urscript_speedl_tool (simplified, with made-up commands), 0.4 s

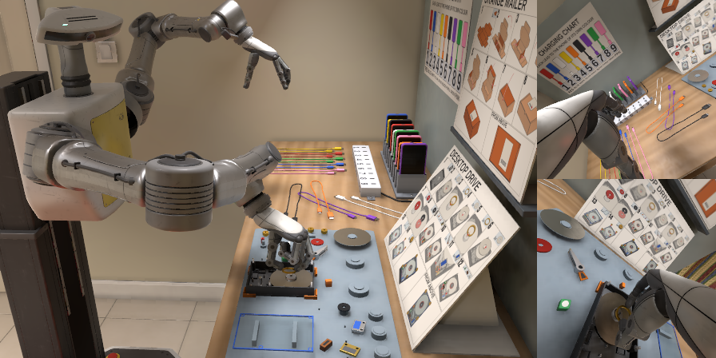R 31 613 961, 0 99 -17, 96 -5 -29, 13, tips 16 30 122, 18 69 124, 7 48 69, -11 46 62. L -17 327 1559, 0 100 0, -100 0 9, 104, tips 9 10 133, 25 -112 135, 6 -113 135, -11 -113 131. Base. Camera 662, -1 38 92, 100 2 0

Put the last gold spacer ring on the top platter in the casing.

right: speedl(in_tool([0.010, 0.004, 0.014, -0.01, -0.02, 0.00]), a=5)
right: rq_move(255)
right: set_thumb([-0.001, -0.002, 0.001])
right: set_index([-0.001, 0.005, 0.001])
right: set_middle([0.000, 0.001, -0.002])
right: set_ring([0.000, 0.000, 0.000])
left: speedl(in_tool([0.001, 0.001, -0.001, 0.00, 0.00, 0.00]), a=5)
left: rq_move(0)
left: set_thumb([0.000, 0.000, 0.000])
left: set_index([0.000, 0.000, 0.000])
left: set_middle([0.000, 0.000, 0.000])
left: set_ring([0.000, 0.000, 0.000])
set_base([0.000, 0.000, 0.000])
